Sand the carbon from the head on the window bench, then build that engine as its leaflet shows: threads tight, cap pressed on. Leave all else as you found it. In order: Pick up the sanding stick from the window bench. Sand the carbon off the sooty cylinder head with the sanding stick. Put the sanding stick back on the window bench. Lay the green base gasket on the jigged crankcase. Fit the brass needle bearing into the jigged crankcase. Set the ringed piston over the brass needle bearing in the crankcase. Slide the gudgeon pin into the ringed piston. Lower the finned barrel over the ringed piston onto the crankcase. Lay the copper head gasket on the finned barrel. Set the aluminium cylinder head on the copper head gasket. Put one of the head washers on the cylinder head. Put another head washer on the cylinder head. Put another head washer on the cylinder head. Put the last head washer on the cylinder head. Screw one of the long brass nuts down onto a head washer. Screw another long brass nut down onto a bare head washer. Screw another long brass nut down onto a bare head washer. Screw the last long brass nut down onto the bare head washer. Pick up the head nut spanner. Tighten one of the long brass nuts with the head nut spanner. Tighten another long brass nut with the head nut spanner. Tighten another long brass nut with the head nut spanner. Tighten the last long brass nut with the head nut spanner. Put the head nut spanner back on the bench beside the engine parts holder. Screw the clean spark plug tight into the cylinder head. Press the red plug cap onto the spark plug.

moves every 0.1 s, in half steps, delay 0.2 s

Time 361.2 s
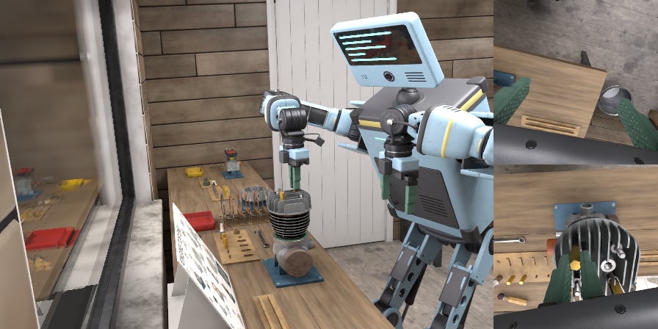C513 R533597595499600500526500403012e523538671 L591593524501600501520500402110e648554474

R502500499499616498500
R502500499499614498500e509478498
R502500499500600500500
R502500499500556500500
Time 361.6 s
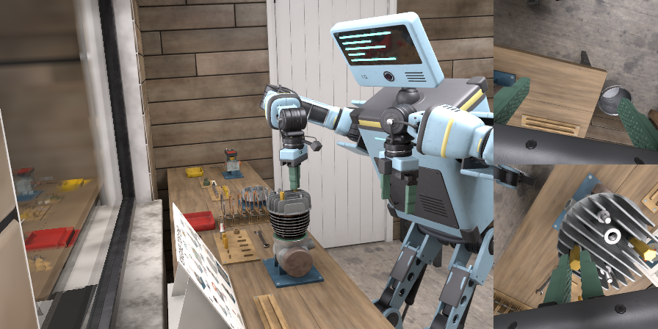C513 R533597595499600500442499418012e524534671 L591593524501600501520500402110e648554474

hold
R500500500500502500500
hold
hold
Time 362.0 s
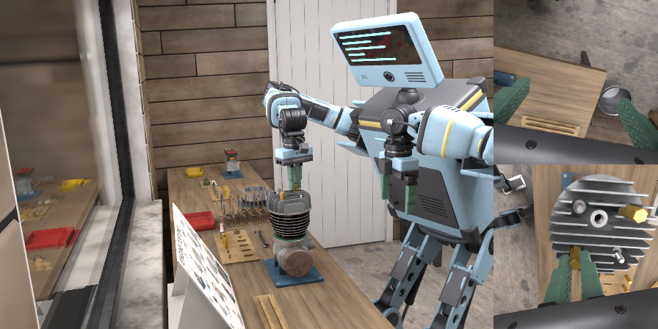C513 R533597595499600500412499453012e525531670 L591593524501600501520500402110e648554474

R502500499500500500510
R502500499500500500509
hold
hold
R498500501500486500500
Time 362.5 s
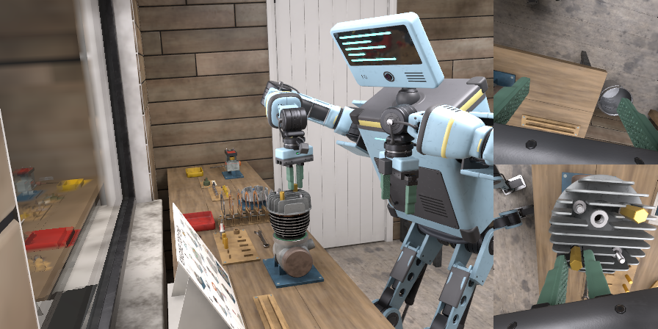C513 R533597595499600500411499454021e525531670 L591593524501600501520500402110e648554474

R498500501500442500500
R500500500499402498500e494516502
R500500500502388499500
R500500500500386500500
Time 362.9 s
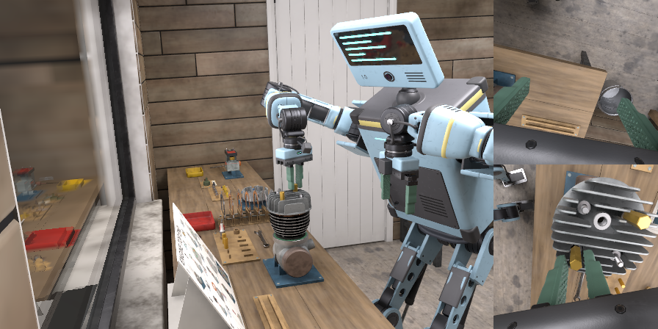C513 R533597595499600500422499437021e525533671 L591593524501600501520500402110e648554474

R500502500500384500500e493520500
R500500500500386500500
R500500500500386500500
R500500500500384500500e496514501
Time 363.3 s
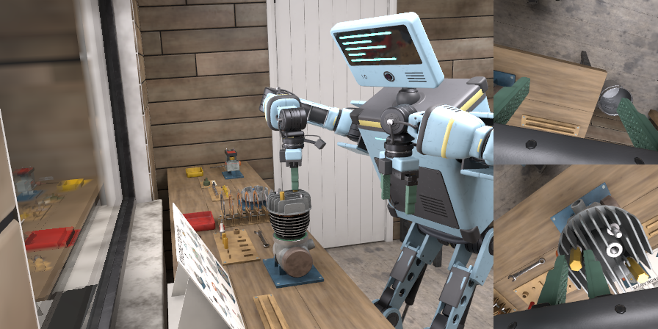C513 R533597595500600500497500400021e523537671 L591593524501600501520500402110e648554474

R500500500500386500500
R500500500500386500500
R500500500500384500500e495516504
R500500500500384500500
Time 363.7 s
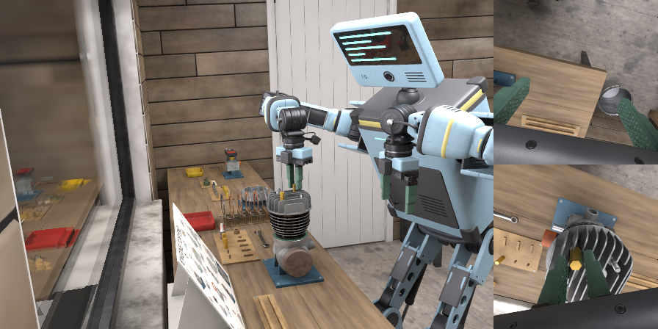C513 R533597595500600500574500433021e522540671 L591593524501600501520500402110e648554474

R500500500500386500500e497510500
R500500500500386500500
R500500500500384500500
R500500500500384500500e496516498
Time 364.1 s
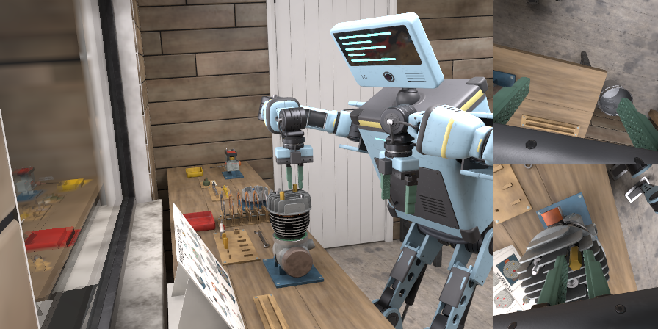C513 R533597595500600500599500514021e521544671 L591593524501600501520500402110e648554474

R500500500500386500500
R500500500500386500500e497512500
R500500500500384500500
R500498500498386501500e498508501
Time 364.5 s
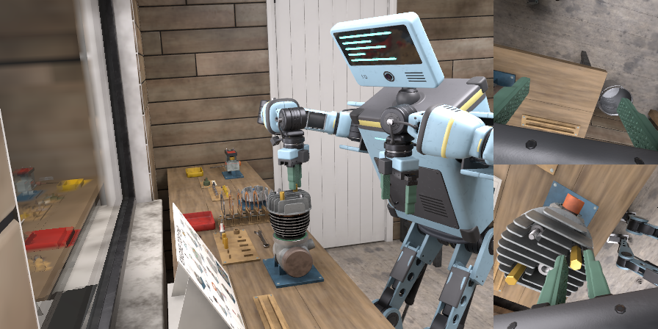C513 R533597595500600500553500585021e520547671 L591593524501600501520500402110e648554474

R500500500500386500500
R500500500500384500500
R500502500499384498500e498510501
R500502500499400498500
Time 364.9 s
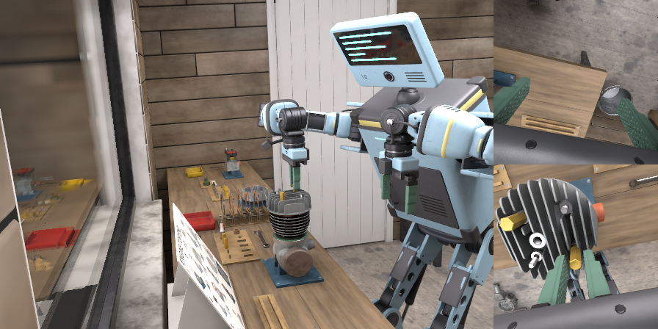C513 R533597595500600500469500595021e520550670 L591593524501600501520500402110e648554474

R500498500500444500500
hold
R500500500500498500500
hold
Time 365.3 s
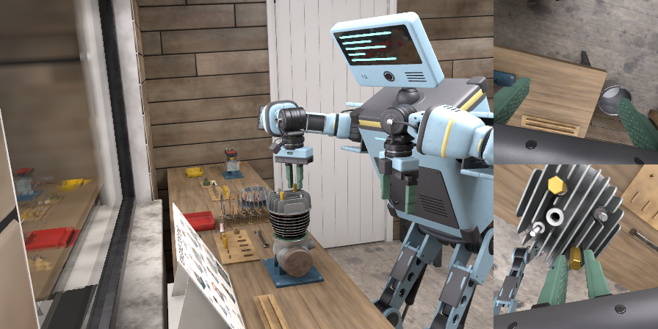C513 R533597595500600500416500554021e519552670 L591593524501600501520500402110e648554474

hold
R500500500500500500479
hold
hold
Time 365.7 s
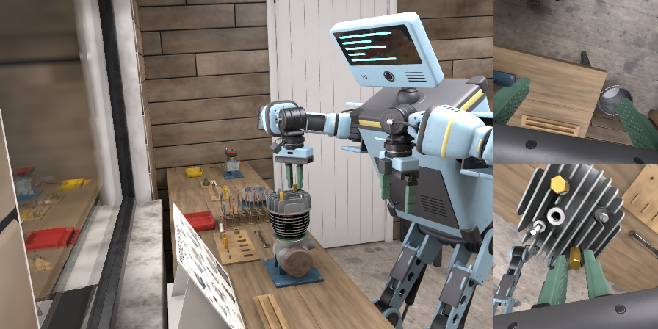C513 R533597595500600500415500553020e519552670 L591593524501600501520500402110e648554474

hold
R500500500500516500500
R500500500500558500500
R500500500500596500500e501490502
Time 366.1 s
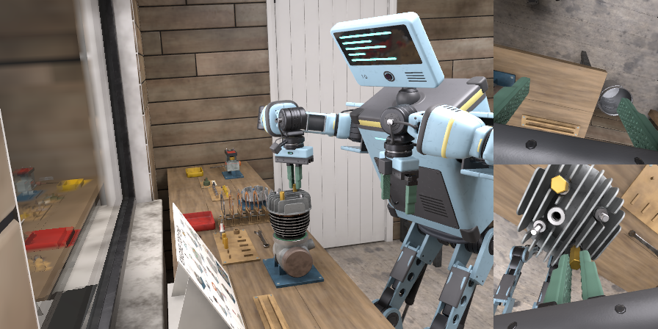C513 R533597595500600500416500554012e519552670 L591593524501600501520500402110e648554474

R500500500500612500500
R500500500500614500500e503486500
R500500500500614500500
R500500500500616500500e504484502
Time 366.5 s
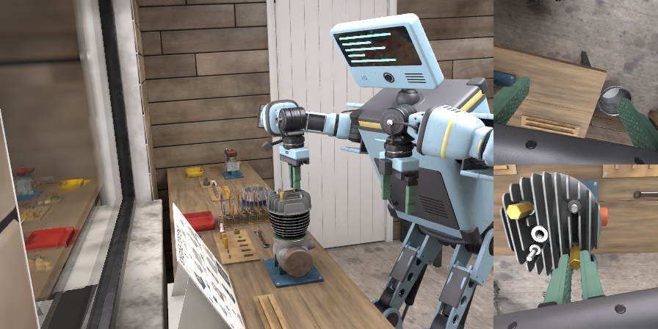C513 R533597595500600500472500596012e520551670 L591593524501600501520500402110e648555474

R500500500502616499500
R500500500502616499500
R500500500502614499500e503486500
R500500500502614499500
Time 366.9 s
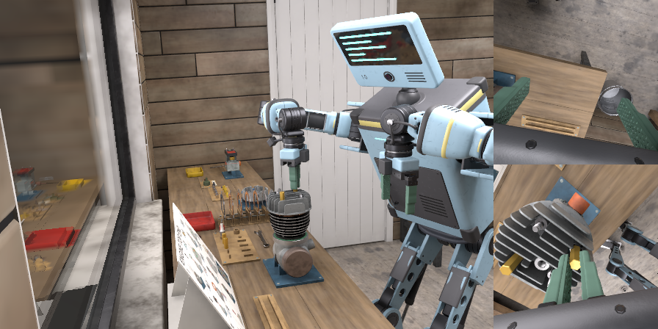C513 R533597595500600499556501583012e520547671 L591593524501600501520500402110e648554474

R500500500502614499500e504482499
R500500500502614499500
R500500500502614499500
R500500500502616499500e504482499
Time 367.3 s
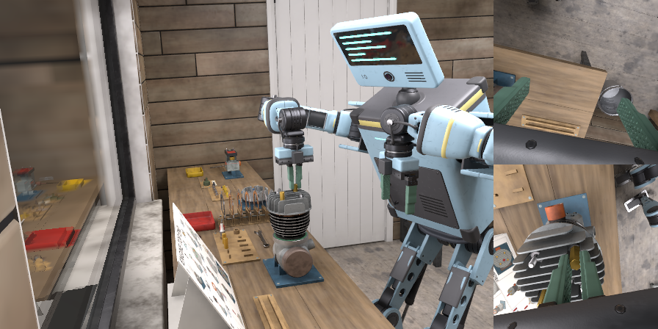C513 R533597595500600499599500511012e521544671 L591593524501600501520500402110e648554474

R500500500502616499500
R500500500502614499500
R500500500500614500500e506482498
R500500500500616500500
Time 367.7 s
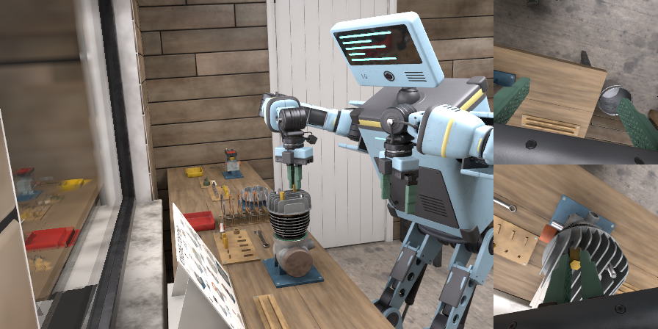C513 R533597595500600500572500431012e522541671 L591593524501600501520500402110e648554474

R500500500500614500500e507478500
R500500500500614500500
R500500500502614499500
R500500500502614499500e508480497
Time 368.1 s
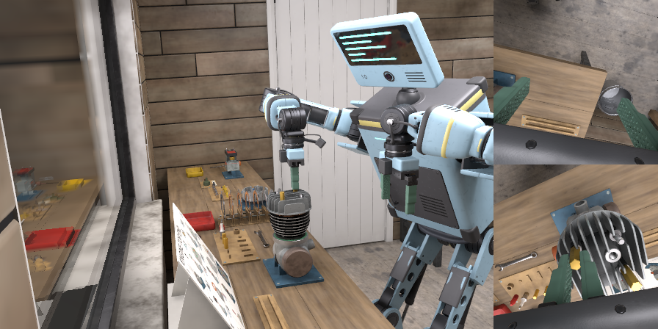C513 R533597595500600499493499400012e523537671 L591593524501600501520500402110e648554474

R500500500500614500500
R500500500500600500500
R500500500500558500500
hold
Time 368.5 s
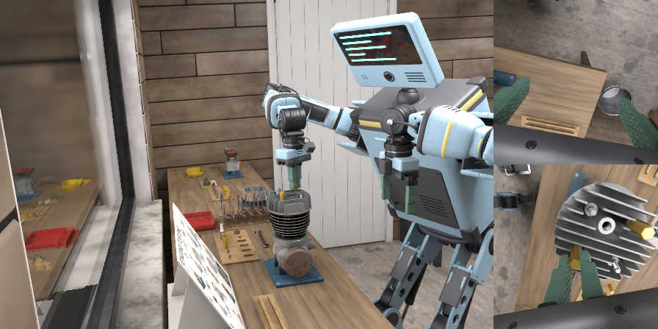C513 R533597595500600500420500440012e525533671 L591593524501600501520500402110e648554474

hold
R500500500500500500510
R500500500500500500509
hold
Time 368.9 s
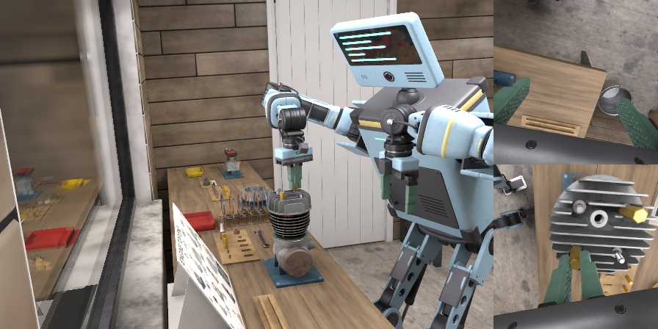C513 R533597595500600499412500453012e525532671 L591593524501600501520500402110e648554474

hold
hold
R500500500500466500500e500500497
R500500500500418500500
R500500500500392500500
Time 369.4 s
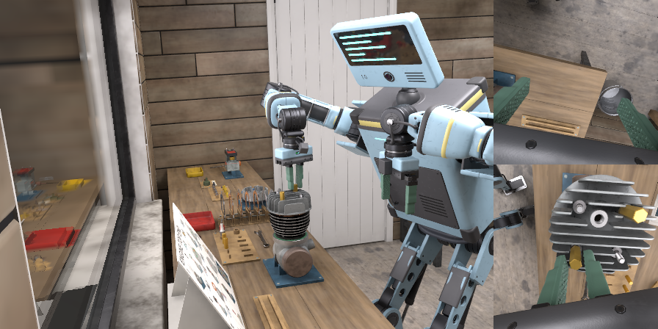C513 R533597595500600499413500450021e525532671 L591593524501600501520500402110e648554474

R500500500500386500500e493518500
R500500500500384500500
R500500500500384500500
R500502500500386500500e494518499
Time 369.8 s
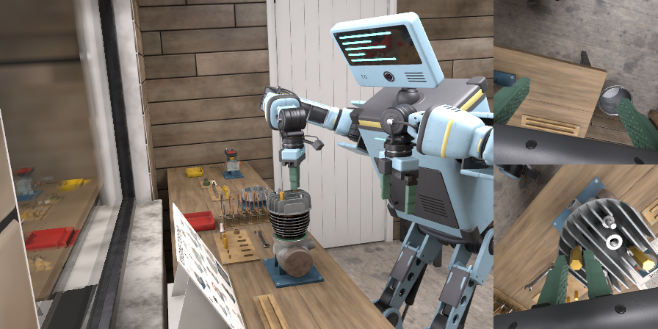C513 R533597595500600500475500403021e524536671 L591593524501600501520500402110e648554474

R500500500500386500500
R500498500500384500500e496514501
R500500500500386500500
R500500500500386500500e496514498
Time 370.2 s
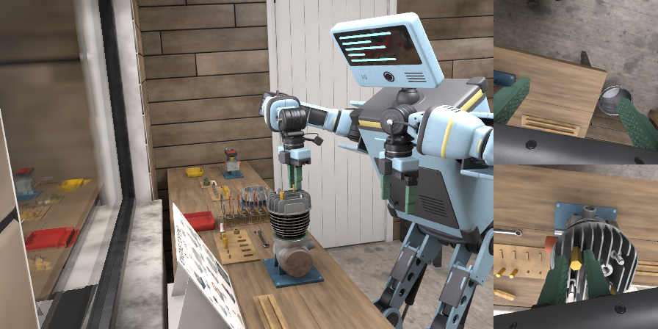C513 R533597595500600500559500419021e522540671 L591593524501600501520500402110e648554474

R500500500500384500500
R500500500500386500500e497510500
R500500500500386500500
R500500500500386500500
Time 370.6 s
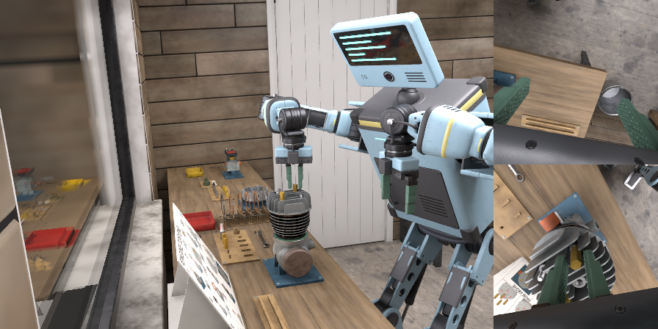C513 R533597595500600500600500493021e521543671 L591593524501600501520500402110e648554474

R500500500500384500500e497512500
R500500500499384498500
R500500500500386500500
R500500500500386500500e497512500
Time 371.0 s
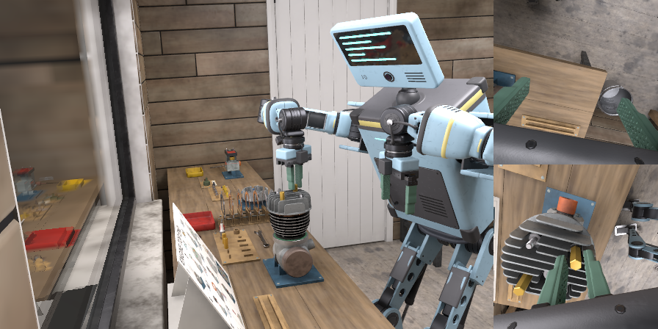C513 R533597595500600500569500572021e521546671 L591593524501600501520500402110e648554474

R502500499500386500500
R500500500500386500500e498510501
R500500500500386500500
R500500500499384498500
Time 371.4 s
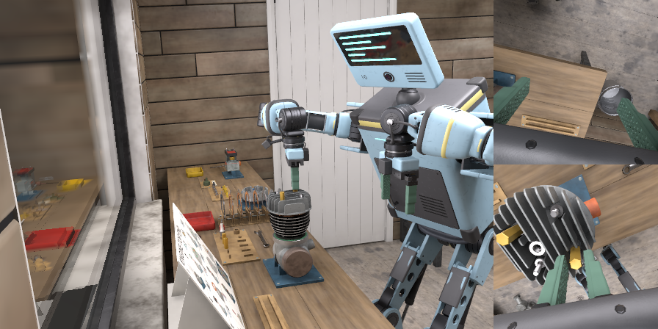C513 R533597595500600500490500600021e520549670 L591593524501600501520500402110e648554474

R500502500499386498500e498510501
R500500500498420501500
R500498500498466501500
R500500500
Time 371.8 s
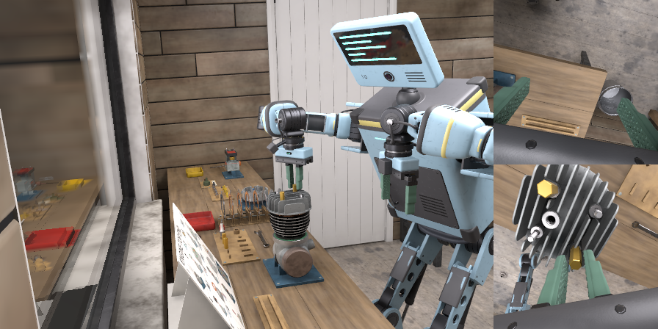C513 R533597595500600500420500560021e519552670 L591593524501600501520500402110e648554474

hold
R500500500502500499479
hold
hold
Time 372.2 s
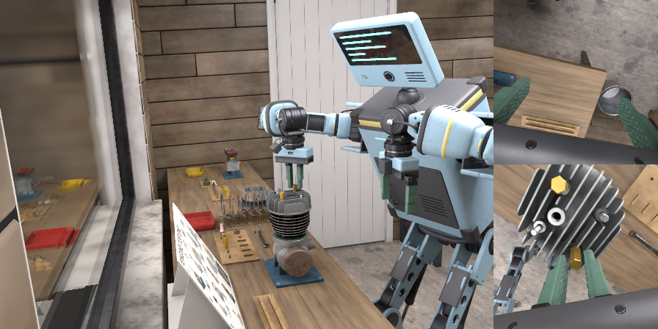C513 R533597595500600500415500553020e519552670 L591593524501600501520500402110e648554474

hold
R500500500500502500500
R500500500500536500500
R500500500500582500500
R500500500501608502500e501488502
